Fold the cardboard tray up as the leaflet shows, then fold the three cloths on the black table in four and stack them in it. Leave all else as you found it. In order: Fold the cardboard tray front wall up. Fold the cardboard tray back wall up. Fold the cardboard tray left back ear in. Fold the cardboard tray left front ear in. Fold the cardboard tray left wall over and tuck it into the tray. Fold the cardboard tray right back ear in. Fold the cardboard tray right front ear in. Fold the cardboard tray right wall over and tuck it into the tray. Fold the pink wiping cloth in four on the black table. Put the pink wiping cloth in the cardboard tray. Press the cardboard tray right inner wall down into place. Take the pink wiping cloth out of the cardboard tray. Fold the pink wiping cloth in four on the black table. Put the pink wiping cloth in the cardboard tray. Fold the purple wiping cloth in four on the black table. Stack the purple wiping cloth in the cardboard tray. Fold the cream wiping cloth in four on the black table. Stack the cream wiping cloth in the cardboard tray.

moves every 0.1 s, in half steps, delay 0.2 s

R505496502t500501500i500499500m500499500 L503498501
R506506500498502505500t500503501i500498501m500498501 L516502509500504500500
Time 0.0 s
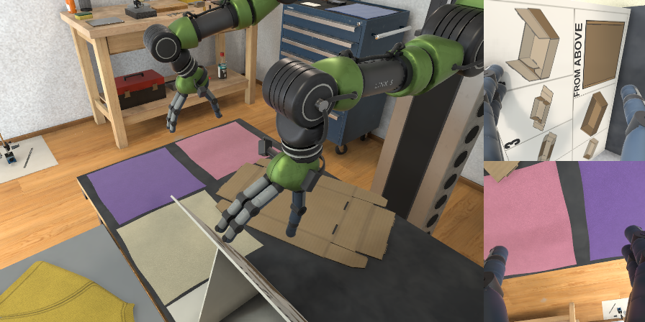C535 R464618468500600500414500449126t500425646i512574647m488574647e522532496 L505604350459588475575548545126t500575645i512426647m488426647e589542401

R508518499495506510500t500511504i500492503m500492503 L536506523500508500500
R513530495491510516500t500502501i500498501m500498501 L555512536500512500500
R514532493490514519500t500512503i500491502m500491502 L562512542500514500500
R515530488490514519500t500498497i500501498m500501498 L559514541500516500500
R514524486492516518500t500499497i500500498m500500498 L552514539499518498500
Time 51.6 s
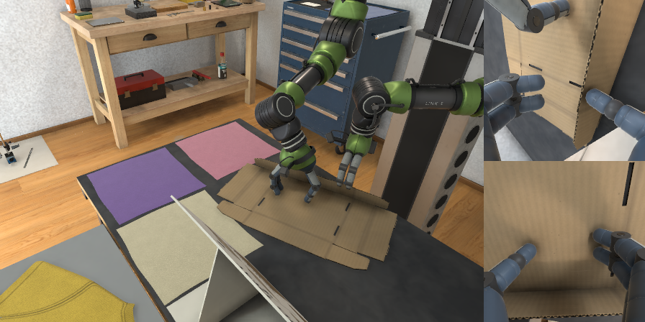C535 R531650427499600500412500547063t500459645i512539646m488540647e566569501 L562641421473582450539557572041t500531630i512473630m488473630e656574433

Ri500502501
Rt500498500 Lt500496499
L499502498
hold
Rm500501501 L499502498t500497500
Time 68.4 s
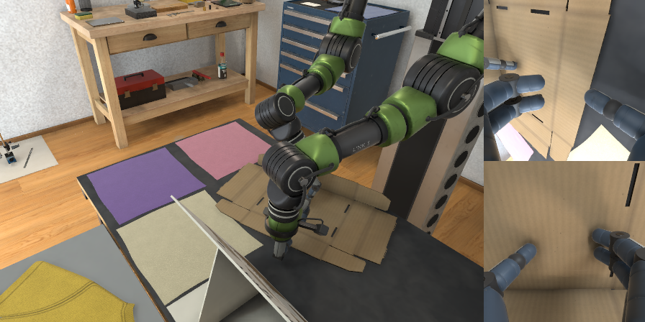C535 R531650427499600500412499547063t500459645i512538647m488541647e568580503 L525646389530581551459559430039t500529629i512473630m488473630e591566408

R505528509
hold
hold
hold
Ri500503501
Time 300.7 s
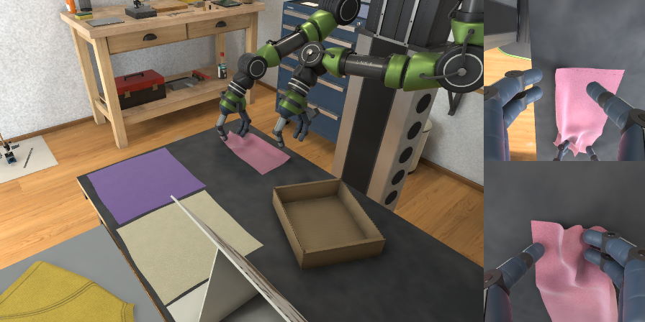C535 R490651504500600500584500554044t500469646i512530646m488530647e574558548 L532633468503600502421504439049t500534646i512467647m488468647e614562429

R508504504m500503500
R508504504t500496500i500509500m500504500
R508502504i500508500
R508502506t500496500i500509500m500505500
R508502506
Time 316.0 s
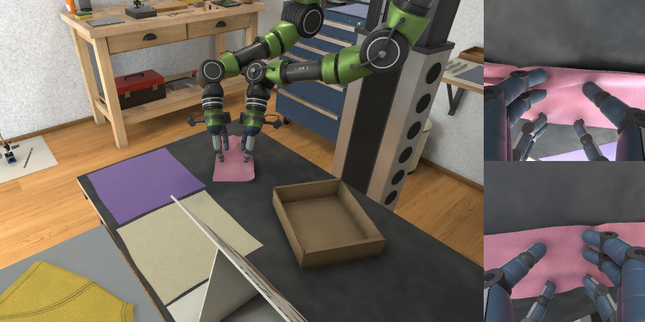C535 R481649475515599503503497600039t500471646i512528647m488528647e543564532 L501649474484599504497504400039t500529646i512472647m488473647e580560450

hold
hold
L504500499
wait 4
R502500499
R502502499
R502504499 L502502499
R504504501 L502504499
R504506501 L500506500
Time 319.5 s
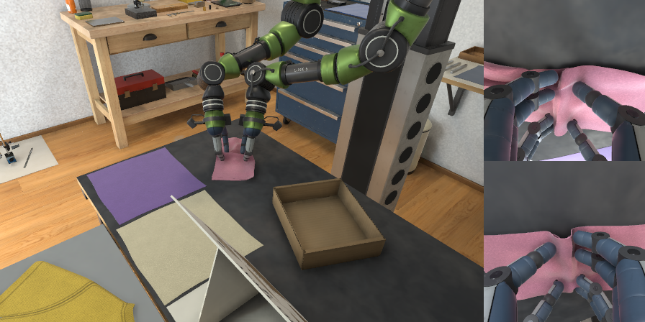C535 R482651475515599503503497600020t500482644i512518645m488519646e542563532 L500651474484599504497504400018t500518644i512484645m488482647e579560451

Ri500505502
Rt500495502i500505502 Lt500507502i500493502
R504504501t500497501i500503501m500499500 Lt500503501i500496502m500501500
Rt500504499i500497500m500495499 Lt500497499i500502500m500504499
Rt500509497i500493498m500491497 L503504497t500492498i500506499m500508498
R503502501t500512496i500491498m500490497 Lt500488496i500509498m500510497
R503502501t500510497i500492498m500492498 L503504497
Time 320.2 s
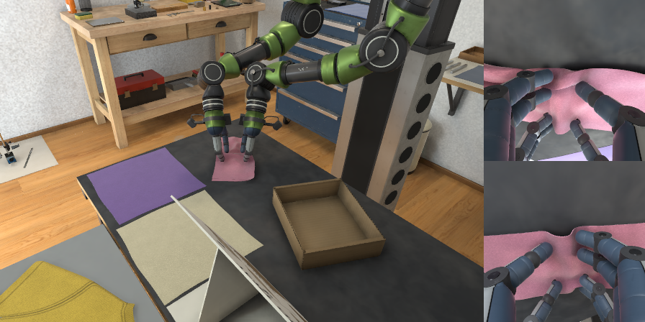C535 R482651474515599502503497600025t500479645i512521646m488521647e543564532 L500651474484599504497504400024t500521645i512479646m488479647e579560451

R503502501t500507498i500494499m500494499 L502504499t500493498i500507499m500506499
Rt500503500m500497500 Lt500498500i500503500m500502500
R502502499t500500501i500499501m500499500 Lt500501502i500500501m500500501
R502502499t500498502i500501502m500501501 L504504499t500502502m500499501
R502504499t500497502i500502502 Lt500503502i500498502m500498501
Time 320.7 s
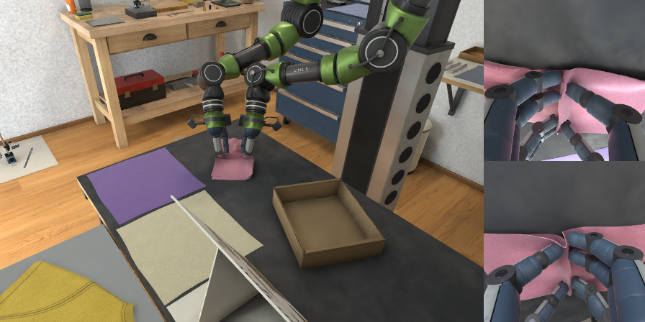C535 R482651475515599503503497600003t500491642i512511644m488511644e543564532 L500651474484599504497504400003t500509642i512488644m488489644e579560451

Rt500497502i500502502m500502501
L502506499t500503501i500497502
R502504499t500497501i500503502m500501501 Lm500499501
Rt500497501m500502501 L504506499t500503501m500498501
R502502499t500496502i500504502m500502501 Lt500504502i500495502m500497501
Rt500496502 L504504499t500499500i500499501m500502499
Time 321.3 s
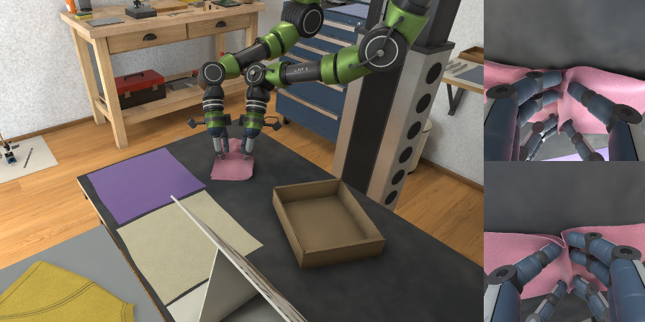C535 R482651475515599503503497600006t500488644i512511645m488513646e542563532 L500651474484599504497504400007t500512644i512489644m488487646e578560451

R503504501t500496502i500504502 Lt500494498i500503500m500506498
Rt500496502i500504503 Lt500491496i500505499m500509497
R503504501t500499501i500502502m500498500 L504506499i500506499
Rt500502499i500500501m500497499
Rt500508497i500496499m500493498 Lt500495498
R503504501t500512495i500493497m500491496
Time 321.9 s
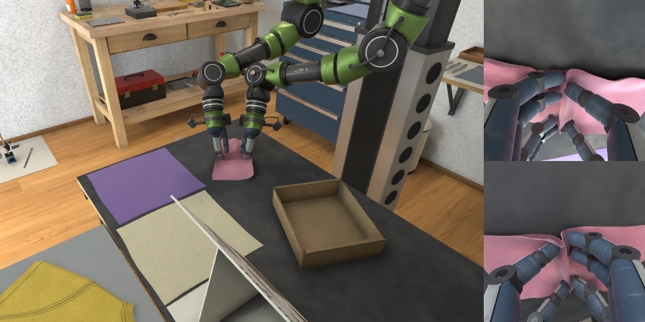C535 R482651475515599503503497600009t500486645i512511646m488514646e543564532 L500651474484599504497504400000t500508642i512491644m488491644e579560451

hold
Rm500493498
R502502499m500494498
hold
R502504499i500495499
hold
hold
Lm500505498
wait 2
R502502499
hold
R502504499
Ri500494498
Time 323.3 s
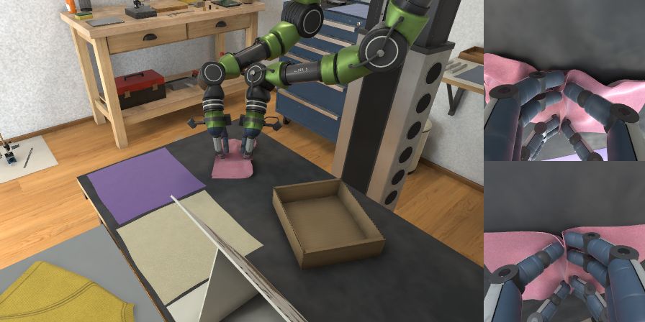C535 R482651475515599503503497600000t500491643i512509644m488509645e543564532 L500651474484599504497504400000t500507642i512491644m488491644e579560451

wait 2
R502496499 L501496497t500495498
R503486501 L503488497499500498500
R503478501 L502480499i500504499
R503472501 L502474499t500499500i500501500m500502500
R503468501504500499500m500494498 L503468501503500501500t500502502i500498501m500499501
R504466501506500498500 L504466499506500500500
R504462499510500499500 L504462499508500499500t500501501i500499500m500500501
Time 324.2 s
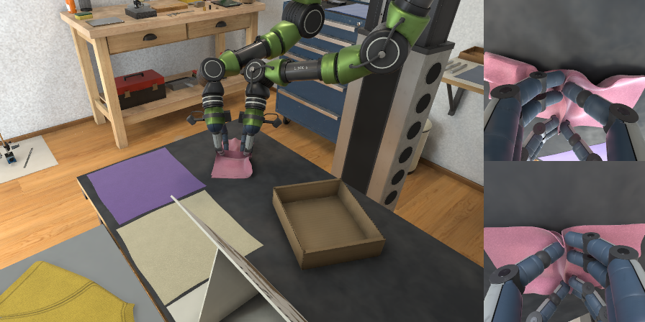C535 R482648475515599503503497600000t500491643i512509645m488509645e544564533 L500648474485599504497504400000t500507642i512492644m488492644e579560450

R503458497510500499500 L503458497510500499500t500499500m500501500
R503456497511500500500 L503456497511498500500i500501500
R503454497511498500500 L505454496509498501500
R503454497511498500500 L506452498509498501500
R503452497510498499500 L506454498508500499500m500501500
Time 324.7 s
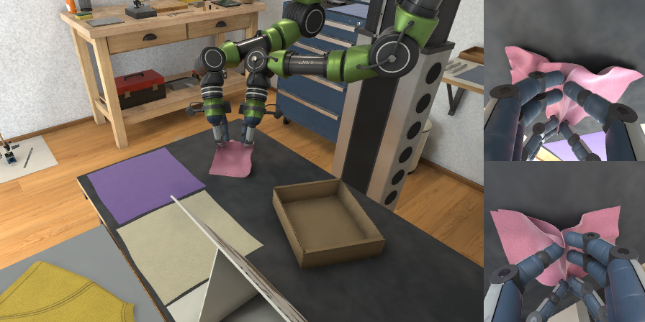C535 R482639475516598509503490599000t500491643i512509645m488509645e544564533 L501639474485598511497510401000t500507643i512491645m488492645e584562447

R505454496508500499500 L506456498510500499500t500499500i500501500
R505456496508500499500 L506458498510500499500
R505462496510500499500 L508462497511498500500
R506464494511498500500 L509464495509498501500i500501500m500502500
R512468492511496500500 L513468493509496501500
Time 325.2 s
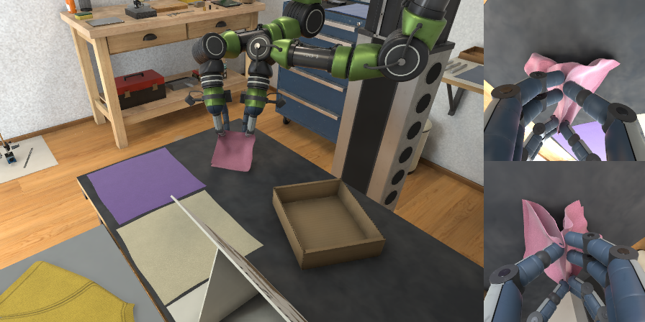C535 R483629474516597516503483599000t500491643i512509645m488509645e544564533 L502630473485597517498517402000t500507643i512492645m488492645e588562445

R519470487509494501500 L520472491508494499500t500499500
R529472479508492499500 L531474485508492499500t500498500i500501500m500502499
R537474474508492499500 L539474480508492499500
R547476466508490499500 L548476474509492501500i500502500
R553480464509492501500 L553478470509492501500t500498499
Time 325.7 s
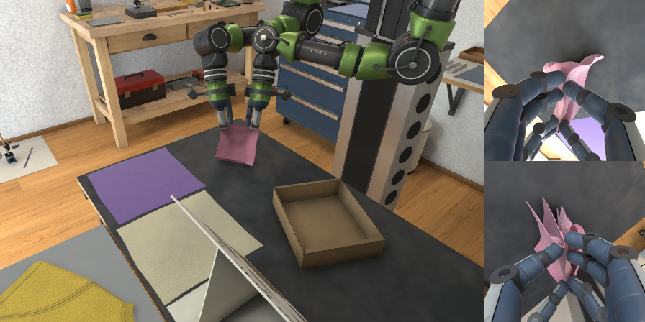C535 R486623472515596524499476597000t500491643i512509645m488509645e543564532 L505623472484596523502524403000t500507644i512492645m488492646e592563442

R556484461509492501500 L557484469509492501500m500503499
R555488459509492501500 L556488465508490499500
R555492459506492500500 L556494465506492500500t500498499
R555496459504492499500 L554498466504492501500
R555500459502492499500 L555500463502492499500
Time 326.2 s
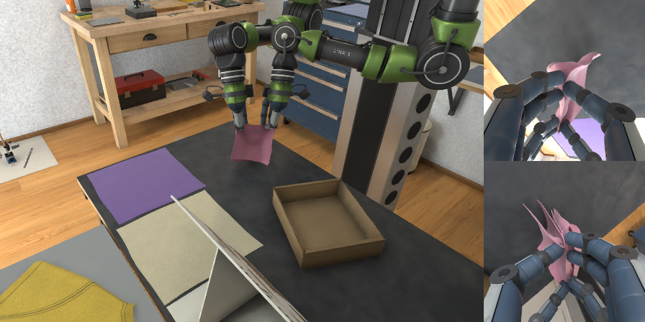C535 R497619464513594531493469595000t500491643i512509645m488509645e542563531 L516619465482594528508530405000t500507644i512492646m488492646e605563437

R557500456502492499500 L556500461502492499500
R559500451502492499500 L559500458502492499500
R560500449502494499500 L562500454503494501500
R563500446502494499500 L564500452503494501500
R565502445502494499500 L565502449502492499500
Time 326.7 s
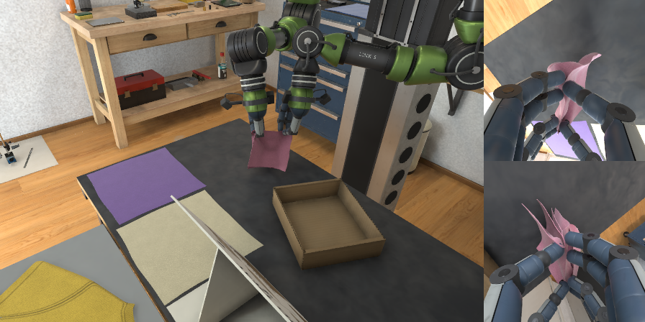C535 R509619454511593534487467594000t500491643i512509645m488509645e541563528 L528619456481594529513532406000t500507644i512492646m488492646e618562433

R566500442500492500500 L567502449502492499500
R564502447500492500500 L565502449502492499500
R546500462 L545500467
L524500485t500497499i500502499m500503499
R507500495
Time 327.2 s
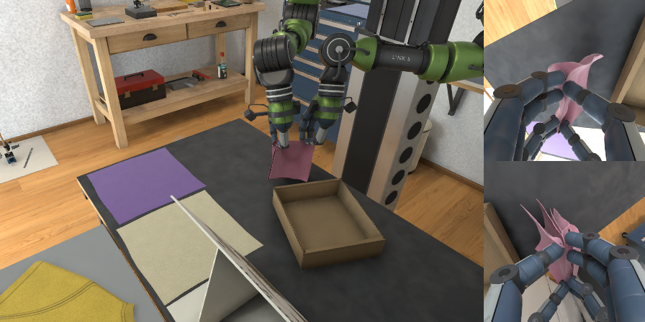C535 R523619442509593536482466592000t500491643i512509645m488509645e540563521 L541619445479593530518534408000t500507644i512492646m488492646e634557433

L501500502
hold
hold
hold
hold
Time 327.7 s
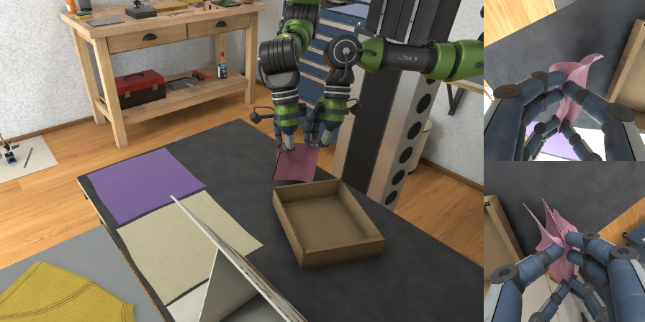C535 R524620440509593536482466592000t500491643i512509645m488509645e540562519 L543619444479593530519534408000t500507644i512493645m488493646e637556434

R499498504
hold
hold
hold
hold
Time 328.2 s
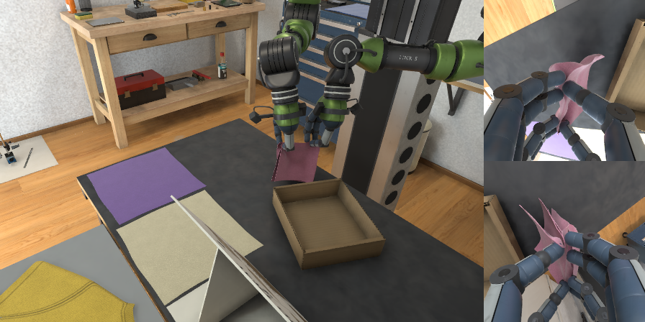C535 R524619441509593536482466592000t500491643i512509645m488509645e540562520 L543619444479593530519534408000t500507644i512493646m488492646e637556434

hold
hold
hold
hold
hold
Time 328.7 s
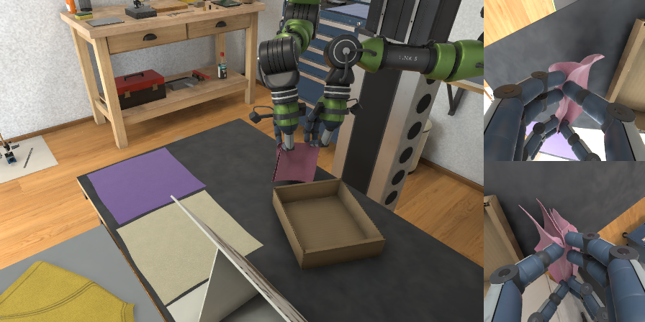C535 R524619441509593536482466592000t500491643i512509645m488509645e540563520 L543619444479593530519534408000t500507644i512493646m488492646e637556434

hold
hold
hold
hold
hold
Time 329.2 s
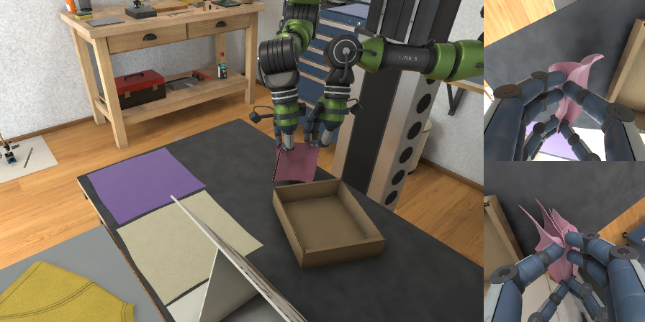C535 R524619441509593536482466592000t500491643i512509645m488509645e540562520 L543619444479593530519534408000t500507644i512493646m488492646e637556434

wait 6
R505502490 L506502492
R508504476 L510504480
R513506466500498500500 L513506470499498503500
R515508465 L514508467
R515508465 L516510467t500496499i500503499m500504499
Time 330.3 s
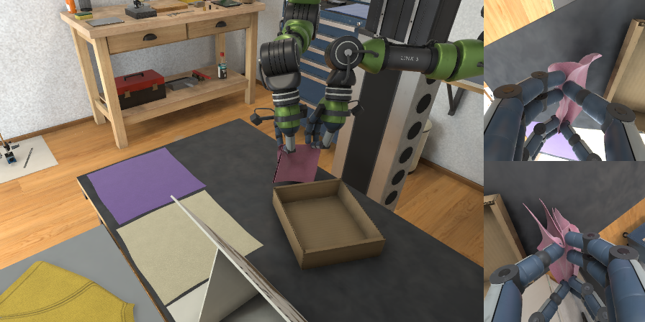C535 R525620438509593536481466592000t500491643i512509645m488509645e540562518 L544620442479593530519534408000t500507644i512493646m488492646e638556435

R513510466 L516510467500498500500t500495498i500504499m500505498
R513510466500498500500 L514510467t500497499i500502499m500503499
R513512466 L513512466
R513512466 L513514466498498501500t500496498i500504498m500504498
R511514466497500499500 L513514466t500495498m500505498
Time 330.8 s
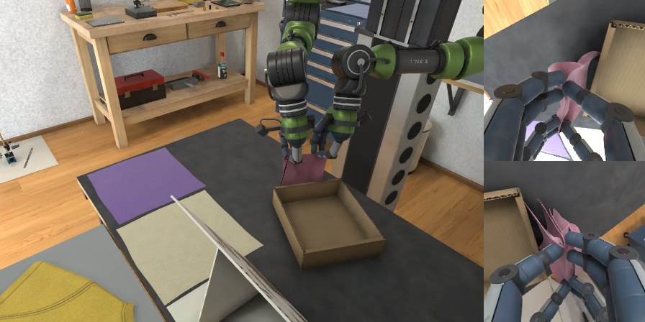C535 R528622430508593537480465592000t500491643i512509645m488509645e539561511 L547622434478593530519535408000t500506644i512493646m488493646e641555441

R511516464 L512516468496498499500t500493497i500506498m500506498
R511518466496500499500 L511518466496500499500t500495498i500505499m500505498
R511518466 L511518466496500499500t500494497i500505498m500506497
R510518469496500499500 L513518466496500499500t500492496i500507497m500507497
R509518467 L511520466496500499500t500491496m500508497
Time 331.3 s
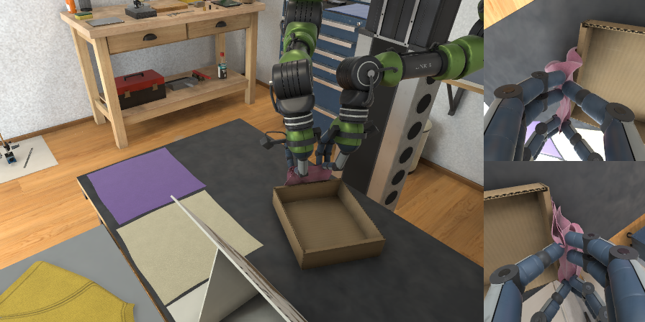C535 R531626422509593536480466592000t500491643i512509645m488509645e538559503 L549626426478593529520533408000t500506644i512493646m488493646e641554448

R509520467496500499500 L511520466496500499500t500490496i500508497
R509518467496500499500 L509518467496500499500
R509518467493500498500 L512518468493500498500
R509516465491500499500 L510518469493500498500t500490495m500509496
R509518467491500499500 L512518468491500499500
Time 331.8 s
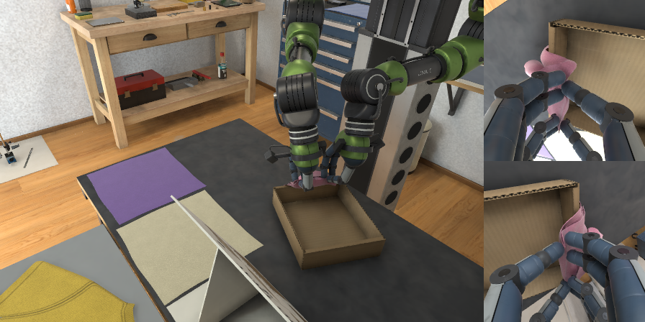C535 R533630415509594534480469593000t500491643i512509645m488509645e538556496 L551630419478594526520531407000t500505644i512493646m488493646e638555454

R509516467491500499500 L509518467491500499500i500509496
R508516469491500499500 L509518467491500499500
R508516468491500499500 L510518469493500498500
R506516470493500498500 L508516469493498498500
R507516472493500498500 L509514471490500497500
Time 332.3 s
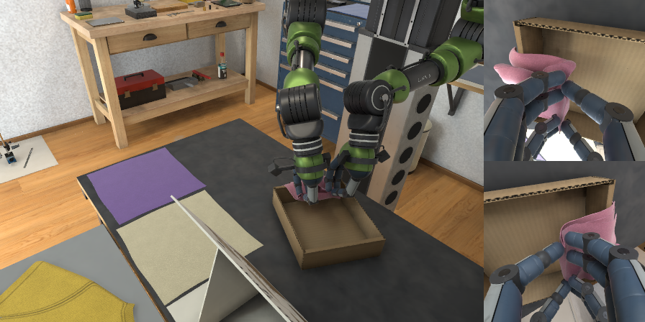C535 R535634407510595528479474594000t500491643i512509645m488509645e538553490 L553635411479595521520525405000t500505644i512493646m488493646e635555457

R505514473491500499500 L507514472490500497500
R506516475489502498500 L508516474490500497500
R506514475489502498500 L508516476491500499500
R506514476490500497500 L509514478491500499500
R506514476491500499500 L507514478491500499500
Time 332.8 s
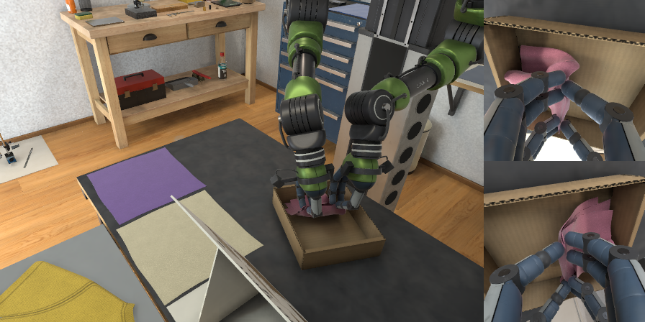C535 R536638400512597522479480596000t500491643i512509645m488509645e537550485 L555638404481597516521520404000t500505644i512493646m488493646e631556458

R505514477491500499500 L507514478490500497500
R503514480491500499500 L505514479490500497500
R503510480491500499500 L506512481491500499500
R505510483493500498500 L507510483491498499500
R505510483493500498500 L507510483
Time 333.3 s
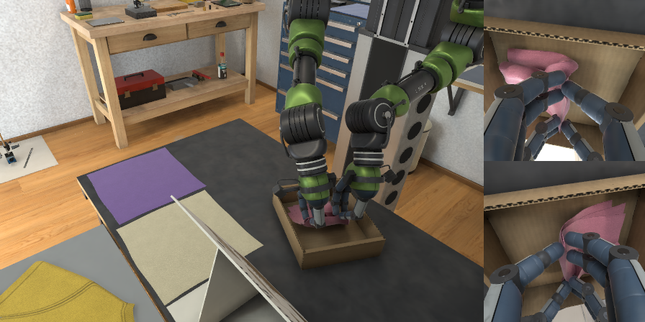C535 R537642394513598516479486597000t500491643i512509645m488509645e537546479 L556642399482598509521513403000t500505644i512493646m488493646e629557458

R505510483493500498500 L505510483493500498500
R503510484493500498500 L505510485493500498500
R504508486494500500500 L504508486
R504508488494500500500 L504508488494500500500
R503506490494500500500 L504508488
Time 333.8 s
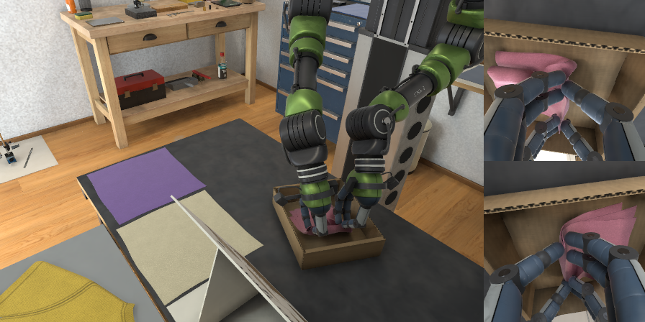C535 R538644390514598512479491597000t500491643i512509645m488509645e536542474 L557644394483598504521508403000t500505644i512493646m488493646e627558458

R502504493 L504504494496500499500
Lt500492496i500508497m500508497
Lt500490495i500509496m500509496
hold
hold
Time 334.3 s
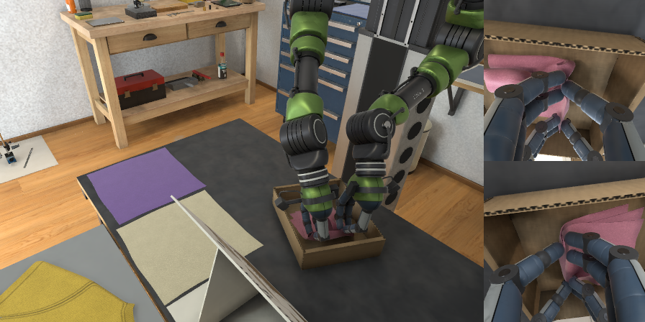C535 R539646388514599509479494598000t500491643i512509645m488509645e536538469 L557645392483599502521505402000t500505644i512493646m488493646e626558458

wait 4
Lt500492496i500508497m500508497
Lt500498499i500503499m500503499
Rt500504498i500497499m500497498 L503500501t500507501i500495500m500495500
Rt500497501i500503501m500503500 Lt500507501m500495500
R501496502t500491502i500507501m500508501 L501498502499500498500t500513501i500489500m500489500
R501496504t500490503i500508502m500508502 Lt500506501i500495501m500495501
R501496504t500490502i500509501m500509501 L498498501t500508501i500492501m500492501
R502496506t500495501i500505501m500505501 L501498502t500504500
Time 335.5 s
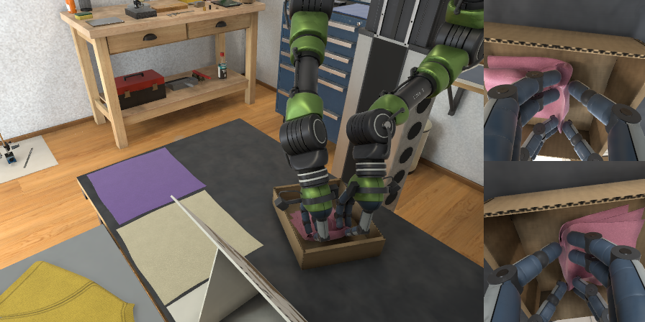C535 R539646388514599509479494598009t500486644i512513646m488513646e536538469 L558646392484599502521505402012t500515645i512486646m488486646e626558458

R501490504t500495500i500505500m500505500 L501494502t500505500i500494500m500494500
R501486504 L501488504i500497500m500497500
R500480506502498499500t500497500i500504500m500504500 L500480506503500501500t500504500i500497500m500496500
R501472508t500497500i500503500m500503500 L499472509i500497500
R497466510504500501500 L499466509504500501500
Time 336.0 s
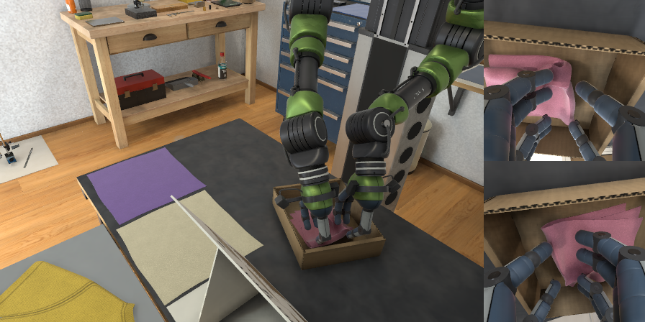C535 R539644388514599509479494598026t500477646i512521647m488521647e536541472 L558645392484599502521505402026t500522646i512479647m488479647e626558458

R496464512505500502500t500498500i500502500m500502500 L498464511504500501500t500502500i500498500m500498500
R495458515505500502500 L499460515506500500500
R493454517505500502500t500499500i500502500m500502500 L498454518505500502500t500502500i500498500m500498500
R491448522506500500500 L497448522505500502500
R488444526506500500500t500498500i500502500m500502500 L496444525505500502500t500502500i500498500m500498500
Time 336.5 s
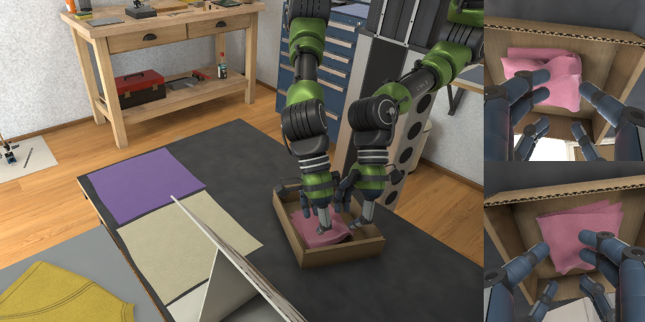C535 R538637390513598512478491597032t500475646i512524647m488524647e537546479 L557637394483598505521509403032t500525646i512476647m488476647e628557459

R486438526506500500500m500501500 L496438529506500500500t500501500
R486440526507500502500 L496438529506500500500
R490454520 L495454523
R496476512
hold
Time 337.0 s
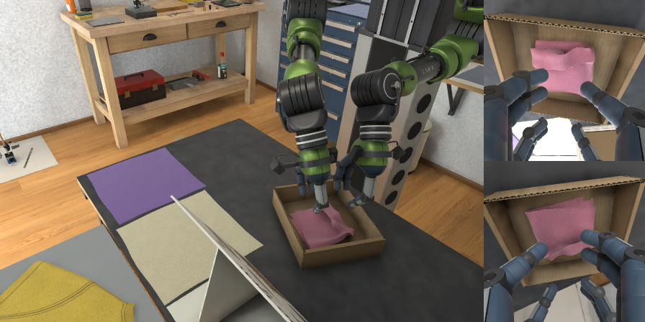C535 R535625395513598516479487597036t500473646i512526647m488526647e537551486 L556625399482598509521513403036t500527646i512474647m488474647e632555460

R501498502500500500500
hold
R498498505500498500500
R483496519501488504500 L501498502500496500500
R468492535504478505500 L501498502502492499500
R455492546505470509500 L501498502502488499500
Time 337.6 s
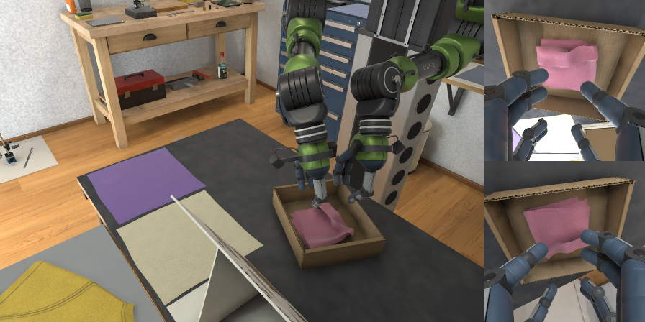C535 R535623396512598517478486597036t500473646i512526647m488526647e537551488 L556623400482598510521513403036t500527646i512474647m488474647e633555460

R448492550505466509500 L501498502502488499500
R446492551505464509500 L501500504502488499500
R446492551507466508500 L501500504502486499500
R446494551508466510500 L499500504504478499500
R444494552508466510500 L499500504504470499500
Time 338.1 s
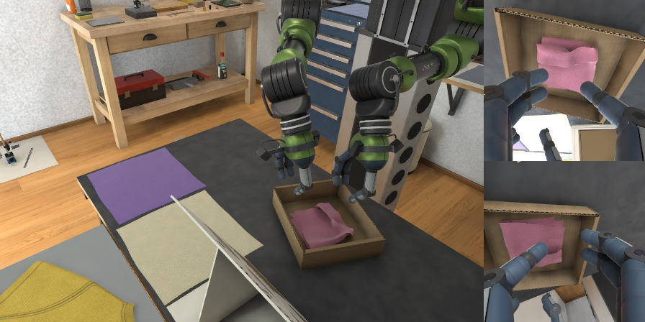C535 R524622405502598522458481589036t500473646i512526647m488526647e535553492 L556623400482598510529515406036t500527646i512474647m488474647e632556459

R443496554508466510500 L498500505504464499500
R441498555507466508500 L498502505504464501500i500501500m500501500
R440498553507466508500 L494502508504462501500
R440498553507466508500 L494504508506462500500
R441498555508464510500 L493504509506462500500
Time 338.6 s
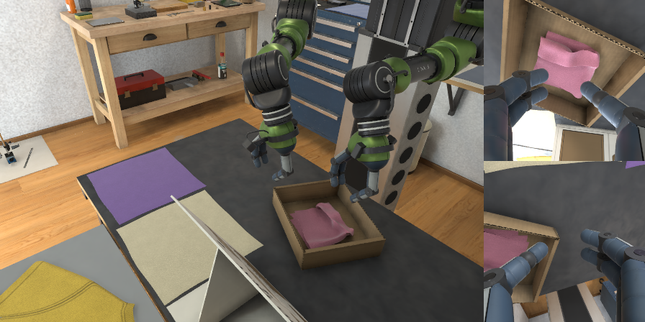C535 R511621416489596526438473574036t500473646i512526647m488526647e533555496 L555624401480598508550518415036t500527646i512474647m488474647e630557457

R439498556506464511500 L491506510506462500500
R437498556506466511500 L489508510504462499500
R435500557505466509500 L489508512504462499500
R434500558505466507500 L489508512506462500500
R430504561502466506500 L489510512506462500500
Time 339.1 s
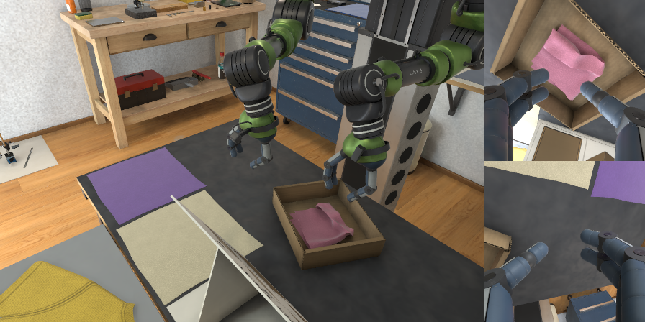C535 R497621428476594525423465554036t500473646i512526647m488526647e531557502 L553625402478597506572520434035t500527646i512475647m488475647e627558454

R425506565499466504500 L489510510506462500500
R420510569499466504500 L489512512506464500500
R419514571499464503500 L489512512504464501500
R415516573499464503500 L489512512504462501500
R414520573497464503500 L489514510504462501500
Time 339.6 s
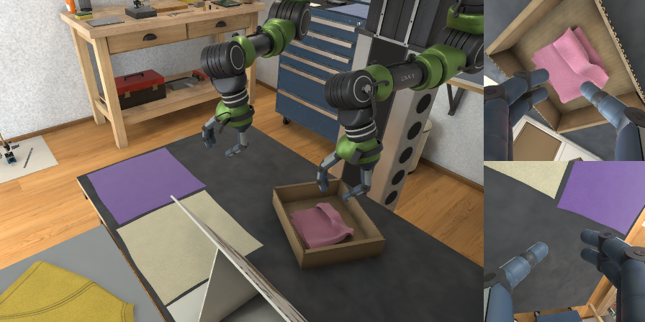C535 R481622441467593518413462533036t500473646i512526647m488526647e530559509 L551628404477597504588523458035t500527646i512475647m488475647e624560451

R414520573497466503500 L491514510506462500500t500499500
R413522571498466505500 L490514508506462500500
R415522571499466504500m500501500 L492514507506462500500
R418524567499464504500 L494514506506462500500
R423522564499464503500 L496516506506464498500
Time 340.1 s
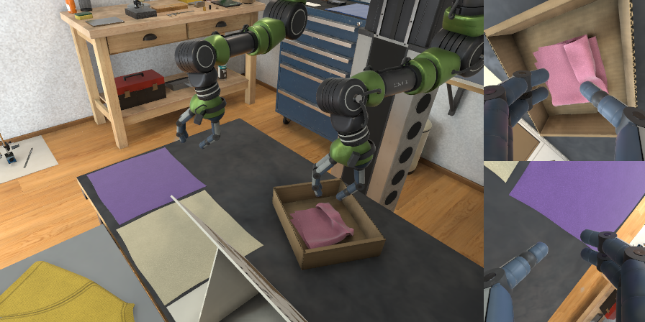C535 R462627456462592506408461510036t500473646i512526647m488526647e527560515 L548631406476597500596524485034t500526646i512475647m488475647e621561449

R427522558497464503500 L495518504503472497500
R432520554497466503500 L497522503502482493500
R440518547498466505500 L497526503501488491500
R449516542499466504500 L497530503501492491500
R456512533499472503500 L496534501501492491500
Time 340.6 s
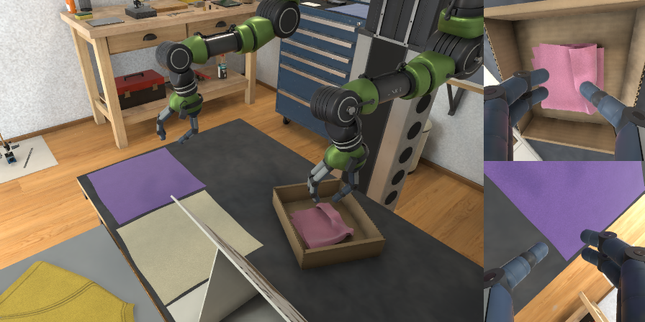C535 R445632468460591494410459486037t500473646i512526647m488527647e522560518 L547635407479598498597521507034t500526646i512475647m488475647e617562447

R461512529501480502500 L498534501501492491500
R464510525501488502500 L498532501500492489500
R466510523500490500500 L498528501500492489500
R468508522500490500500 L498522501501494491500
R471508521500488500500 L500518500502496493500
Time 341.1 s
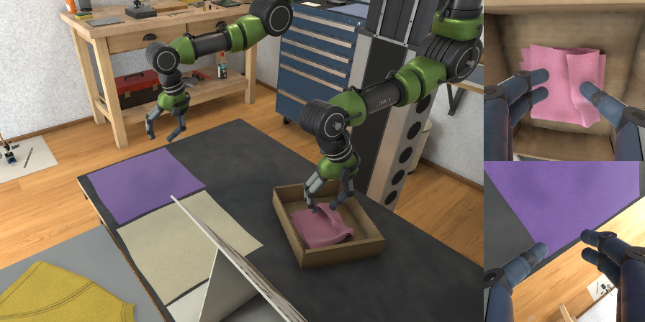C535 R436635475460591486414458471037t500473646i512526647m488527647e517558518 L546642407486599498598514513034t500526646i512475647m488475647e612563444

R475508519500488500500 L501516502502498493500
R478508514500488500500 L501514502502500493500
R483506510501488502500 L500512500502500493500
R487506507501490502500 L500510500502500493500
R493504505
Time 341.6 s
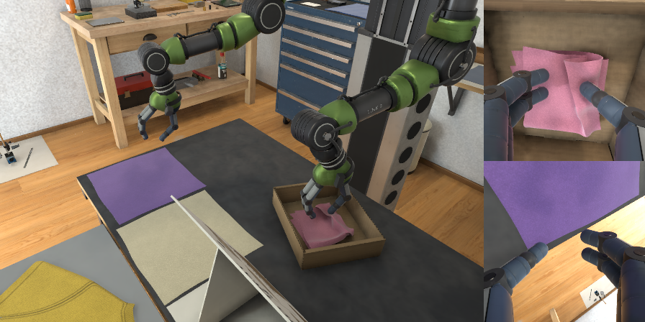C535 R429637478462591483417458464037t500473646i512526647m488527647e512556518 L546647407492600498598508516034t500526646i512475647m488475647e607563442

R496500501500496500500
hold
hold
hold
hold
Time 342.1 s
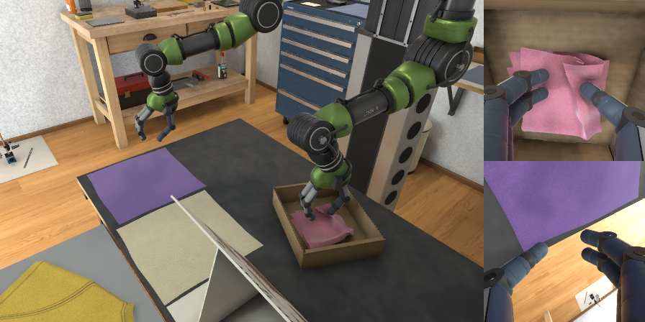C535 R428638479462591481419458460037t500473646i512526647m488527647e510556517 L546648407495600499599505516034t500526646i512475647m488475647e605563440

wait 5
L503500501
L503502501
hold
L500504500
hold
L500504500
hold
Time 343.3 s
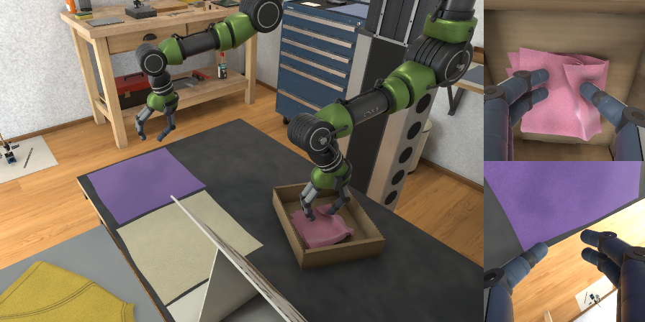C535 R428638479462591481419458460037t500473646i512526647m488527647e510556517 L546648407495600499599505516034t500526646i512475647m488475647e605563440

L503504501t500503500i500498500m500498500
hold
hold
L500502500
Lt500503500i500497500m500497500
